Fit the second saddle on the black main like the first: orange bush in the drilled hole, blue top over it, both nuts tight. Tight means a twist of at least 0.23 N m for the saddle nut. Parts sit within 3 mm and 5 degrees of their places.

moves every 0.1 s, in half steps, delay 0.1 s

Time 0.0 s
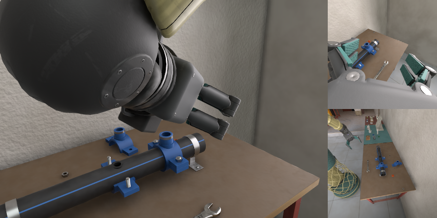C522 R507532332531547582583529452112e578428304

hold
B501500505
B502500517
B503500533
R496500499 B505500548
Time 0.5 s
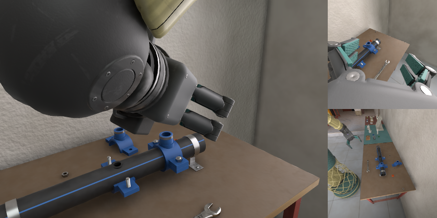C522 R503532330528547583585529455112e576428305

B506500559
B507500566
R498500498 B507500568
B507500565
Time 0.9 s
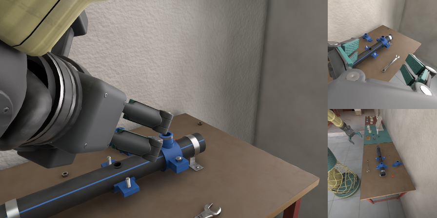C522 R481532318513547587591529471112e560428306

B506500556
R502500502 B505500544
B503500530
B502500514
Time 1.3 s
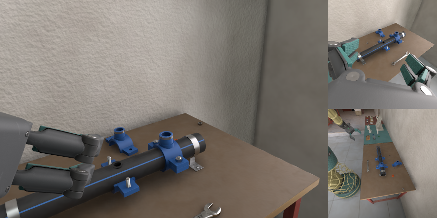C522 R464532304499547588595528486112e542428305

R504498501
hold
hold
hold
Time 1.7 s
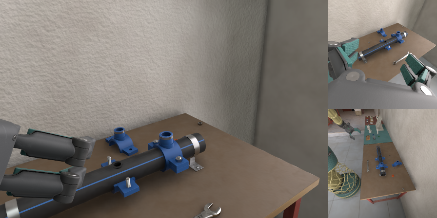C522 R464532303498547588595529487112e540427305

R498500498
hold
hold
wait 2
R496498503498500500500
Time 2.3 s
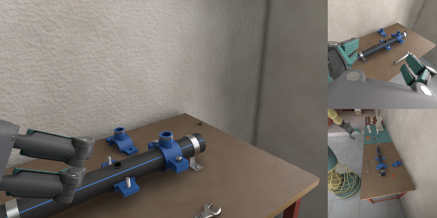C522 R463532303498547588595529487112e540428305

R493496507496500499500
R488494512492500499500e508510529
R484492516490500499500e510514543
R481490523488500498500e513516549
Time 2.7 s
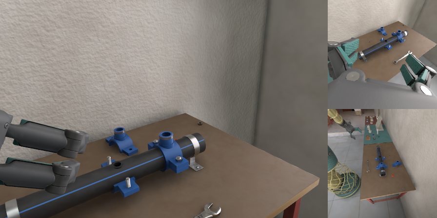C522 R461531305498551586595527486112e541429308

R478488528486500498500e516518552
R477488534484500498500e519524560
R476488542482498499500e524528567
R475486552479498497500e527534575
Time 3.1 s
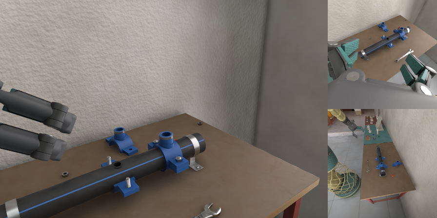C522 R456528311499561579596524483112e544433320

R477486562477500497500e530540580
R478490572476500500500e534546582
R480492582476498500500e538552583
R485496593476498500500e541560585
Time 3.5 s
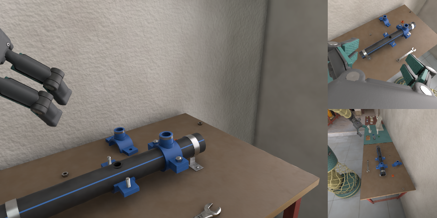C522 R451525326500574567596518479112e551442337

R491502604476500500500e545566586
R498508613474500500500e549570584
R506514620474500502500e554574581
R515524631476500502500e558580578
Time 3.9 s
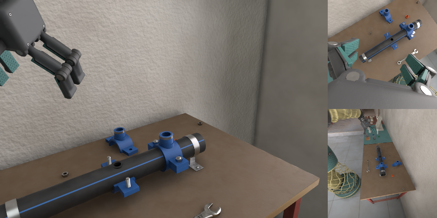C522 R450526350501586551596513476112e560456356

R526534636476502502500e559584572
R534542638476502502500e560584566
R545550641478502501500e563584559
R553556638480502503500e564584553
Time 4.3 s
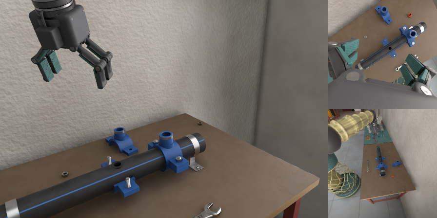C522 R456534380501594533596508473112e573474372

R562564634480502503500e566584547
R571568629482504501500e566580539
R579572622484504500500e565578533
R581574611486504502500e563572527
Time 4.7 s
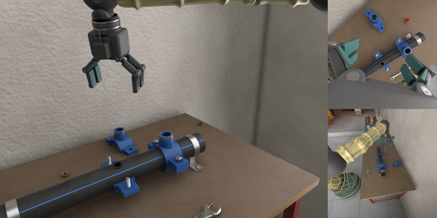C522 R470549410501598518595505470112e587493382

R584574603486504502500e562566521
R584572593488504502500e559558516
R581568583490504501500e550556513
R577562570492502499500e544552510
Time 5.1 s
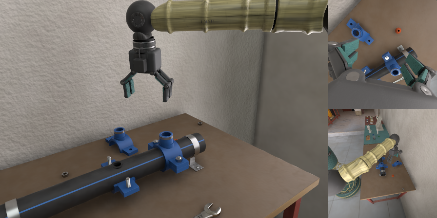C522 R489565432500600507594503467112e600508387

R571556556494502499500
R562548548494504501500
R552538537496504501500
R540530526496502499500e520524501
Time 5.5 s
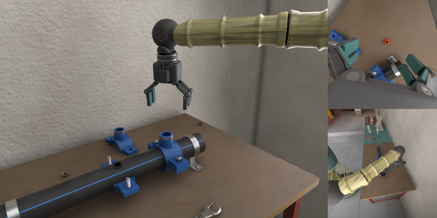C522 R503577445500600501593501464112e610517389

R529522518e516522500
R516510510
hold
R498498498
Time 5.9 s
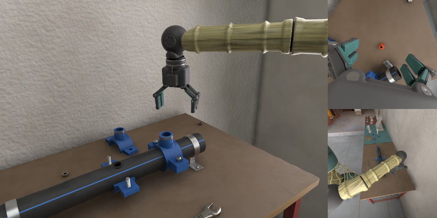C522 R509581448500600500593500464112e613521389

R498500498
hold
R500500500500500500460
R500506498500496500460
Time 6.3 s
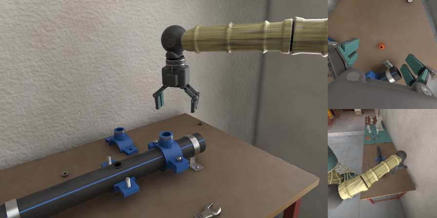C522 R509581448500600500593500464112e613521389

R498520498500490500460
R496544501500482500460
R496564503500476500481
R496574503500472500500
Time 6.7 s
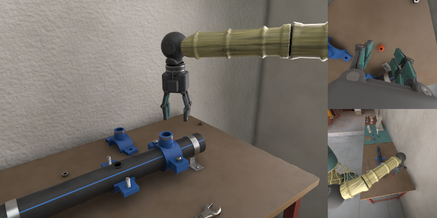C522 R508588448500600500596500474049e613523389

R498570500500474502500
R498552500500482502500
R500528500500490500500
R500510500
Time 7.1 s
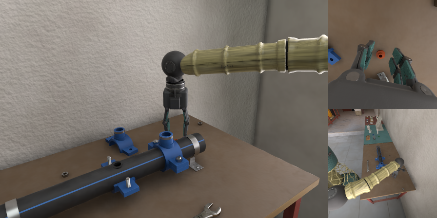C522 R508601449500600500599500490050e611529389

R500502498
hold
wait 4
R498498498
hold
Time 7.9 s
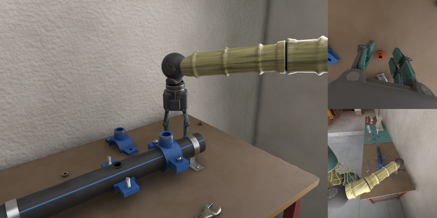C522 R508602449500600500600500491050e611530389

hold
R500500500500500500496
R500506500
R500516500
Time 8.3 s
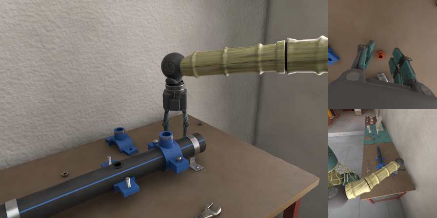C522 R508602449500600500600500491047e611530389

R500524500
R500526500
R500518500
R500510498
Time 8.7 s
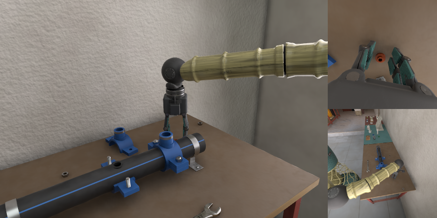C522 R508607449500600499600500491046e610532389

R498504498
hold
R500500500
R500500500502500500481
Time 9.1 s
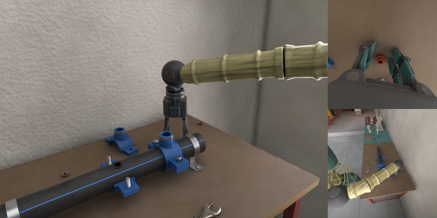C522 R508608449500600499600500491046e610533389

hold
R500498498500500500500
hold
R500500498500500500497
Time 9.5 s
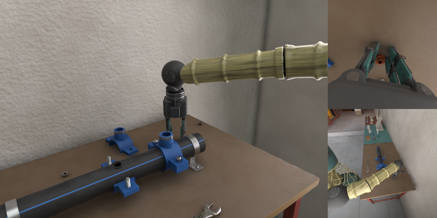C522 R508608449500600500600500491027e610532389

hold
hold
hold
R500486500
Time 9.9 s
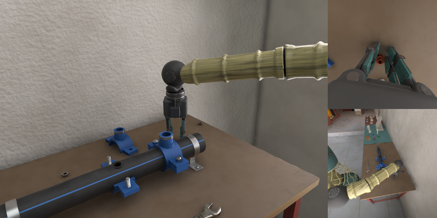C522 R508608449500600500600500491025e610532389

R502468498504500499500e514490498
R508436497512498500500
R513412494520498501500
R519396489530496500500
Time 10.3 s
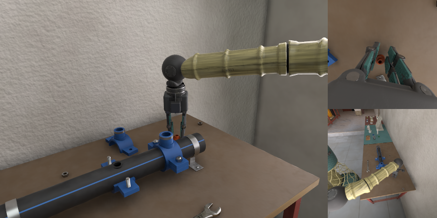C522 R509601449500600504600500491025e614529389

R529388488540496500500
R540396484546496499500e581446486
R550410483548496499500e586458481
R560436481552496498500e586470479
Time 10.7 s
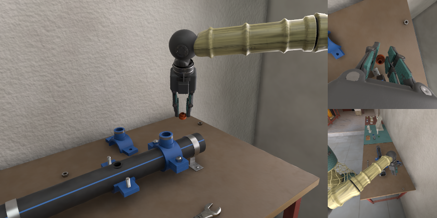C522 R515578446499594533600503495025e629516387

R564460481552496498500e588482477
R569498478554496496500e584504478
R568530478554496496500e570528482
R562560479552496496500
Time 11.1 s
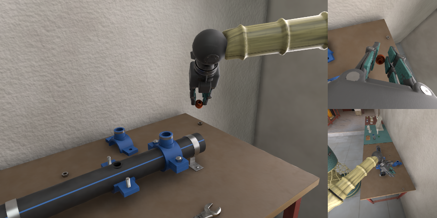C522 R529569442498574568600503499025e648512383

R554584480550498497500
R544600481544498496500
R534606485538498496500
R523596491526500498500
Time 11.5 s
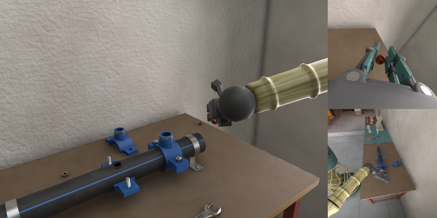C522 R541585437497544590600501503025e657523381

R515580492516500498500
R507552491
R504532485502500500500
R501516478
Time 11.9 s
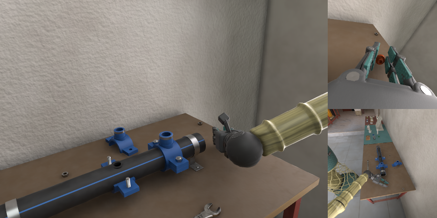C522 R545602436497531595600500503025e655532381

R500508470
R499508466
R499508464
R499506466
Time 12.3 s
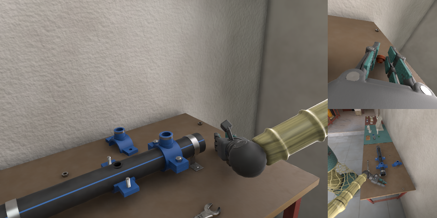C522 R546605430497531595600500503025e654534381

R499504468
R500504476
R500502486
R499502492
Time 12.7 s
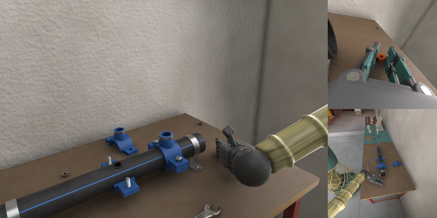C522 R546606423497531595600500503025e654535381

R497500496500500500519
hold
hold
hold
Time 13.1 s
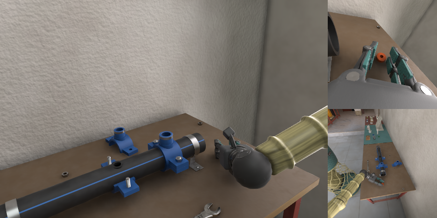C522 R545606422497531595600500503045e654535382

hold
hold
R500498500498500500505
R500492500496500499500
R500486502490500499500
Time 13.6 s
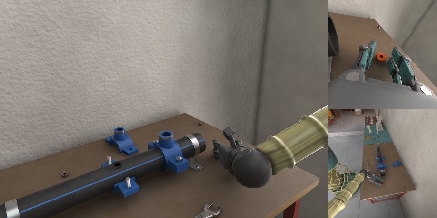C522 R545606423497531595600500503048e654535381

R499480506476502500500
R499476510462504500500
R500476514449504499500e527468490
R500482514441504501500
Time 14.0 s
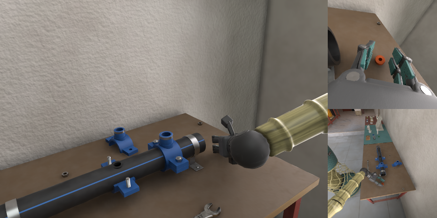C522 R546602424499547588600500502049e657530380

R500486516439504501500
R498488514444504502500
R497492508458504502500
R499494504474502500500
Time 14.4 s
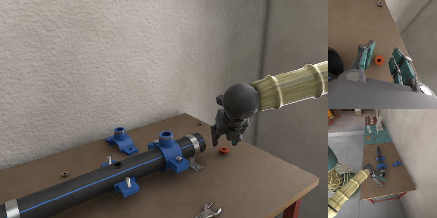C522 R546599427501580560600500499049e661523379

R500498502488502500500
hold
R500500498500500500500
hold
